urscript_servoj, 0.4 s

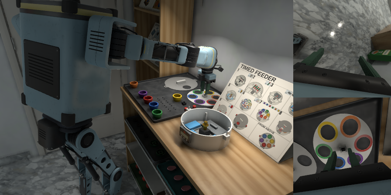R joints 85 34 -87 41 86 -74 -143, 593 -410 849, -2 0 -100, -50 -86 1, 35. L joints 29 18 -119 36 -91 45 -122, -17 321 458, -62 17 -76, -26 87 41, 110. Torso joints 495. Base. Camera -585 -829 1454, 71 52 -47, 58 -81 -1
servoj([1.4778, 0.6010, -1.5263, 0.7170, 1.5013, -1.2970, -2.4940]) # right
rq_move(173) # right
servoj([0.5145, 0.3178, -2.0762, 0.6242, -1.5867, 0.7841, -2.1286]) # left
rq_move(0) # left
set_torso([0.495])
set_base([0.000, 0.000, 0.0000])

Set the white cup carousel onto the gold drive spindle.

servoj([1.4402, 0.5586, -1.5162, 0.6239, 1.4955, -1.2572, -2.5374]) # right
servoj([0.5147, 0.3180, -2.0766, 0.6253, -1.5873, 0.7839, -2.1273]) # left
set_base([0.000, 0.000, 0.0001])
